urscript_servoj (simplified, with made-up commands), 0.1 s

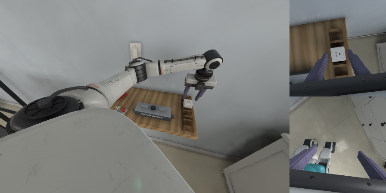R joints -14 131 41 130 -47 79 -124, 295 -229 229, 0 0 -100, 0 -100 0, 128. L joints 82 35 -73 76 66 -97 77, 607 274 98, 20 17 -97, 64 -77 0, 62. Torso joints 364. Base. Head 55 40. Camera 119 69 482, 44 63 -64, 82 -58 0
right: servoj([-0.2468, 2.2838, 0.7109, 2.2750, -0.8160, 1.3822, -2.1621])
right: rq_move(0)
left: servoj([1.4334, 0.6091, -1.2774, 1.3229, 1.1481, -1.6947, 1.3399])
left: rq_move(132)
set_torso([0.364])
set_base([0.000, 0.000, 0.0000])
set_head([0.9543, 0.6979])

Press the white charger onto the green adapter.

left: servoj([1.4052, 0.6074, -1.2820, 1.3166, 1.1315, -1.6664, 1.3411])
set_base([0.000, 0.000, 0.0001])
set_head([0.9528, 0.6982])
